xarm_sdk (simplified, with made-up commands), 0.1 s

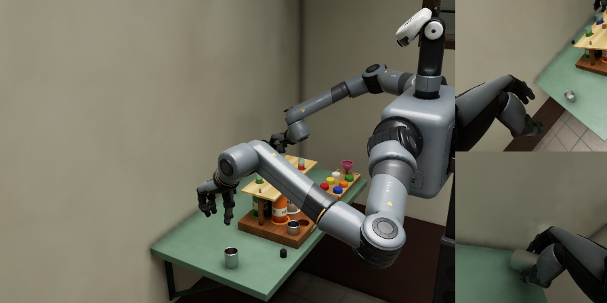R 706 -285 68, 26 -13 -96, 81 -51 29, 37, tips 17 19 124, 26 72 124, 6 71 124, -13 42 57. L 415 483 268, 0 1 -100, -97 23 0, 50, tips 17 -14 123, 27 -79 124, 6 -80 125, -13 -40 66. Base. Camera -300 1356 960, 56 -72 -41, -81 -59 -5
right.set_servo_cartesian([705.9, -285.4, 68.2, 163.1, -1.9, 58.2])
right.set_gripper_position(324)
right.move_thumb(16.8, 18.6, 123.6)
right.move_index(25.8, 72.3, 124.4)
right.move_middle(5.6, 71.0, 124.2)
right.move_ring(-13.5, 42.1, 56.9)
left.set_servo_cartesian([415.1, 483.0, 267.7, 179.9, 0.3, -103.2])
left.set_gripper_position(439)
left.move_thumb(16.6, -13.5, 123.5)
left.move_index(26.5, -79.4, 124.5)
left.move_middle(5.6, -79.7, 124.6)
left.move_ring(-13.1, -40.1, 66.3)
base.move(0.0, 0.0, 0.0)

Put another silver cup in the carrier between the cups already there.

right.set_servo_cartesian([706.9, -287.5, 69.2, 161.7, 5.6, 63.7])
right.set_gripper_position(190)
right.move_thumb(17.8, 28.6, 122.3)
right.move_index(25.9, 66.5, 123.4)
right.move_middle(5.6, 66.3, 123.0)
right.move_ring(-13.2, 41.3, 57.3)
left.set_servo_cartesian([415.0, 482.9, 267.8, 179.9, 0.3, -103.2])
left.move_thumb(16.6, -13.4, 123.5)
left.move_index(27.0, -79.1, 124.5)
left.move_middle(5.6, -79.8, 124.5)
left.move_ring(-13.3, -40.0, 66.1)
